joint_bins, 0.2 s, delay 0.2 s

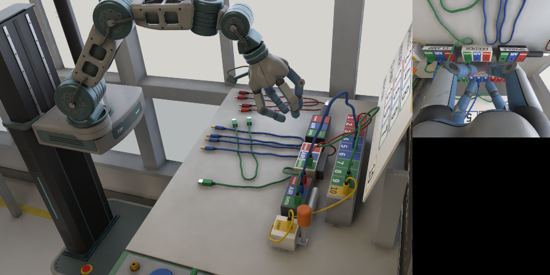R joints 48 -63 30 74 7 50 -39, 721 -10 1034, 45 3 -89, 61 72 33, 33, tips 0 -26 158, 26 0 158, 0 26 158, -27 0 158. Torso joints 579. Base. Camera 938 -900 1634, -37 72 -59, 92 38 -12

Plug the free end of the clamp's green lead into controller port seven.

141 123 120 148 127 129 118 53 128 128 128 128 128 128 128 128 128 128 128 128 128 128 128 128
